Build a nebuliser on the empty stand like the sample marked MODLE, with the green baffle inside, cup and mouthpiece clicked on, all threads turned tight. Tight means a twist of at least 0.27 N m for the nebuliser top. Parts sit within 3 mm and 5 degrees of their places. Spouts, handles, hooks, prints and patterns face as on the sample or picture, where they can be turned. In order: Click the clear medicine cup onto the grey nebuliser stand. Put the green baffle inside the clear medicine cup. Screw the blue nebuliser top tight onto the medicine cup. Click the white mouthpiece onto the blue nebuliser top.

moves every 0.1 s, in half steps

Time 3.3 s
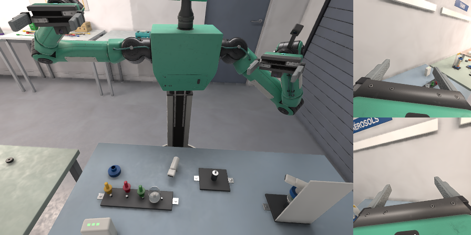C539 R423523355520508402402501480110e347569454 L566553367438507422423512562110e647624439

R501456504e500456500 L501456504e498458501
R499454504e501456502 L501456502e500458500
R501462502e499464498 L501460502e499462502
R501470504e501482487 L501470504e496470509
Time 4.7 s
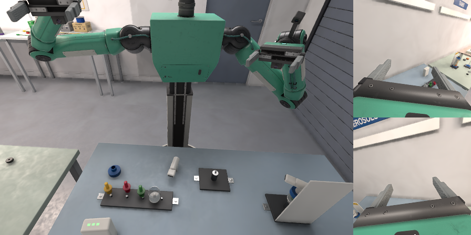C539 R424520356521514403402501479102e347565449 L562547365437511423424512564104e645614438

R506604500531496506500 L427564471517510487462
R509612504533496507500 L423570472516512485500
R510614505533496507500 L424576476516512485500
R510612507534498509500 L429578477518510484500
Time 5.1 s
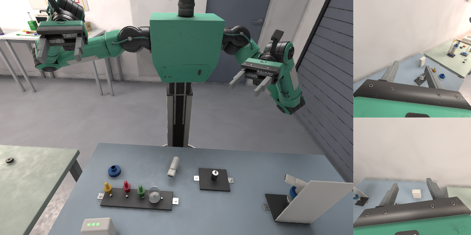C539 R425543355522537410403501477072e349576447 L546562358433527431431511571066e638615428

R510612507534498509500 L431578478518510484500
R508612506534496509500 L433580478516512483500
R508614506533496507500 L435582475516512483500
R508612506533498507500 L435582475516510483500
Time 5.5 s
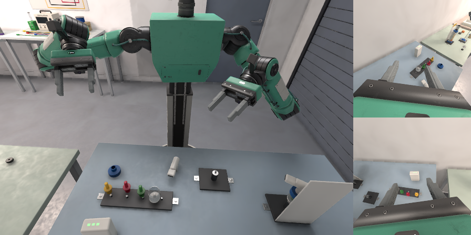C539 R427568356521559422403501475072e349577449 L531579352432543441438509578066e628617420

R508610506532498510500e492468502 L435580477516510483500
R507610509532496510500e502492487 L436580479514512484500
R507610509534496509500e512532469 L436580479514512484500
R507610509534496509500e519558463 L435580477514510484500
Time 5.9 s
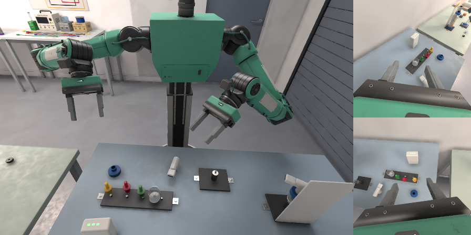C539 R428595357517579441404501472072e349576447 L515599346434559453446507584066e618619412

R509610508532496510500 L437580474513510482500
R509610508532498510500 L437580476513510482500
R509606508532498510500 L438578478513510482500
R509606510532498510500 L440580480513512482500
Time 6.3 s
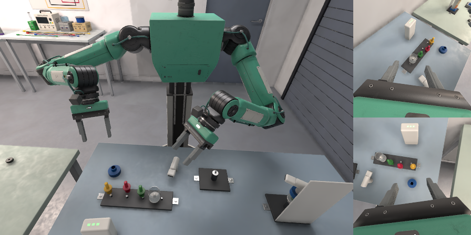C539 R430619358512592462405501470072e354589440 L501617339440572465454505589066e605619405

R507608510532496510500 L442582479513512482500
R507606509532496512500e538564466 L444584481513510482500
R507606509532498512500e542564465 L444584481511510480500
R509604508532498510500e543558467 L447584482511510480500
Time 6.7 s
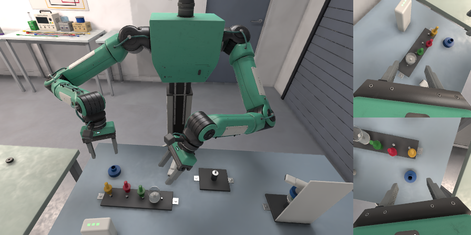C539 R431643360505599485405500468072e362602433 L489636334449583477462502592066e592618398

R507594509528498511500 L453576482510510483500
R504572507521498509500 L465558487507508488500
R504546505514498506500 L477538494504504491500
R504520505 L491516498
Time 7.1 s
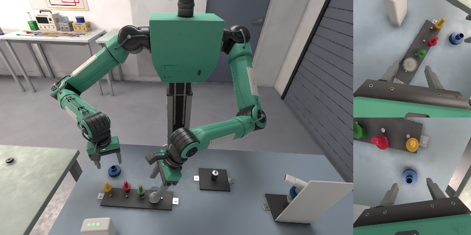C539 R432657361500600500406500466072e368609429 L482648331456588484466500594066e580616395

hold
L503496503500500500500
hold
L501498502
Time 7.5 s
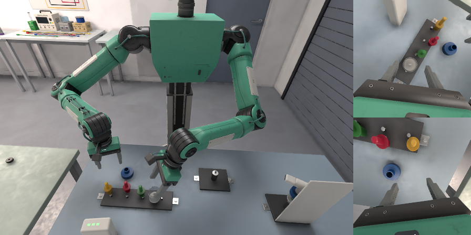C539 R432657361500600500406500466072e368609429 L482648331456588484466500594066e579616395

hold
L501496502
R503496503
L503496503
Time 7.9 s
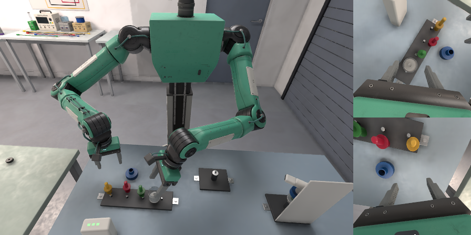C539 R432657361500600500406500466072e368609429 L482647331456588484466500594066e579616395

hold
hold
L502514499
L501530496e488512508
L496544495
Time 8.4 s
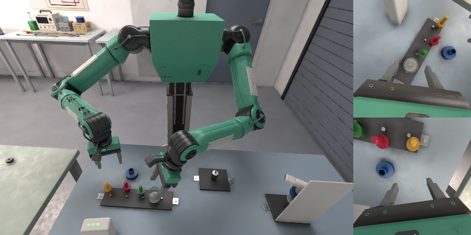C539 R432657361500600500406500466072e368609429 L482651330456588484466500594066e579617395

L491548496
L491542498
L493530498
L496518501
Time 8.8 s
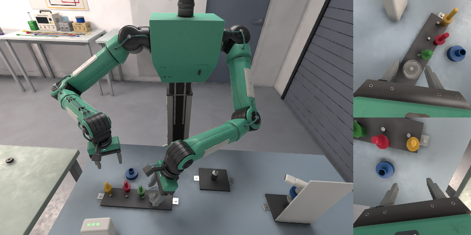C539 R432657361500600500406500466072e368609429 L480660329456588484467500594066e576620397

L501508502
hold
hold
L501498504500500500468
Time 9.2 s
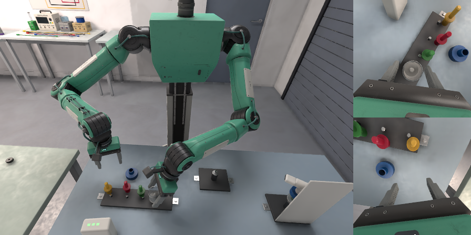C539 R432657361500600500406500466072e368609429 L480661329456588484466500594066e575620397

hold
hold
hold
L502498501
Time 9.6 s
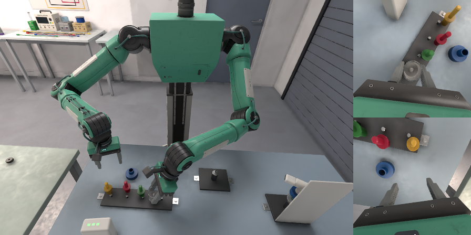C539 R432657361500600500406500466072e368609429 L479661329456588484466500594040e575620397

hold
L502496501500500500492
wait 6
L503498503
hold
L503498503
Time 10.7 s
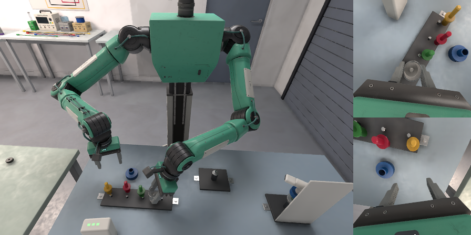C539 R432657361500600500406500466072e368609429 L480661329456588484466500594039e575620397

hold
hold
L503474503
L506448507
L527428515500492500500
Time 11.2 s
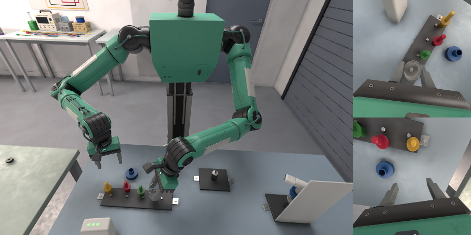C539 R432657361500600500406500466072e368609429 L480654330456588484466500594039e576619396

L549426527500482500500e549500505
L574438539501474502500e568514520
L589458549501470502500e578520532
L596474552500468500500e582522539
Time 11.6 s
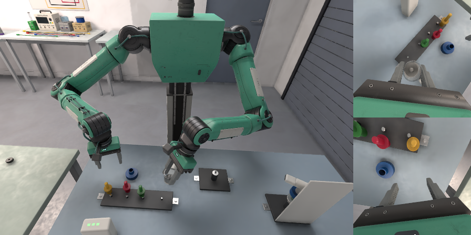C539 R432657361500600500406500466072e368609429 L494643337459588477451500587039e590620400

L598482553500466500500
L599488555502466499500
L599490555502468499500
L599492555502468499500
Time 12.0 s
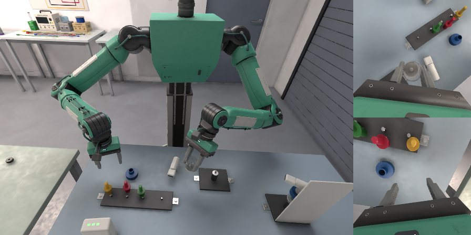C539 R432657361500600500406500466072e368609429 L516640350466588467429500571039e608624410

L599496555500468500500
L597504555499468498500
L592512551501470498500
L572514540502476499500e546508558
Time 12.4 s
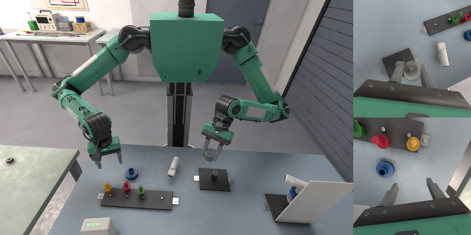C539 R432657361500600500406500466072e368609429 L535641361475588460416500554039e623626424

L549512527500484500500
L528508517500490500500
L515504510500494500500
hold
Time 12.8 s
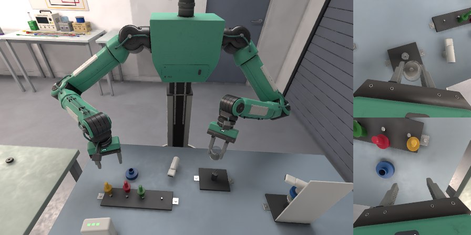C539 R432657361500600500406500466072e368609429 L541643364477588458412500548039e628627431

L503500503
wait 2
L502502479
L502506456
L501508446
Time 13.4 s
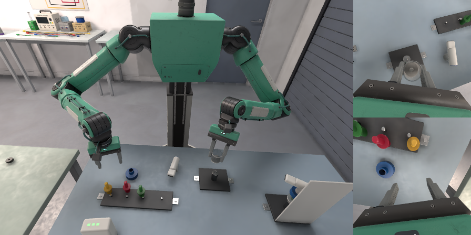C539 R432657361500600500406500466072e368609429 L541643359477588459412500548039e627626429

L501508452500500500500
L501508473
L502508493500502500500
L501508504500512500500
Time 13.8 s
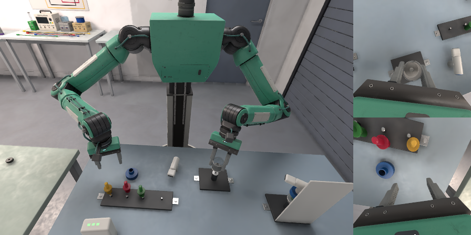C539 R432657361500600500406500466072e368609429 L541646352477588459412500548040e625626426

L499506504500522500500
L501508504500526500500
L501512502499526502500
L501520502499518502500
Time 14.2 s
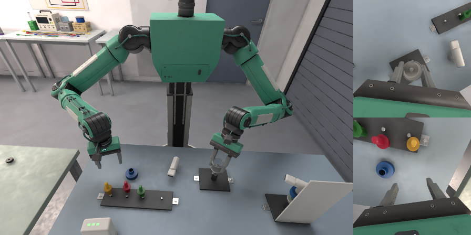C539 R432657361500600500406500466072e368609429 L541647353472588463421500561041e628624427

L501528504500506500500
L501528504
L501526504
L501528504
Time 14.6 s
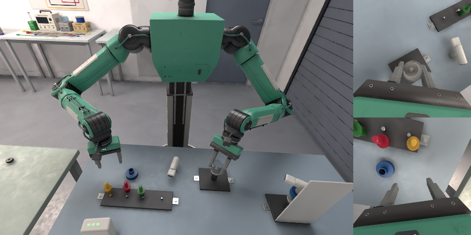C539 R432656361500600499406500466072e368609429 L541650353469588464424500565042e628624428

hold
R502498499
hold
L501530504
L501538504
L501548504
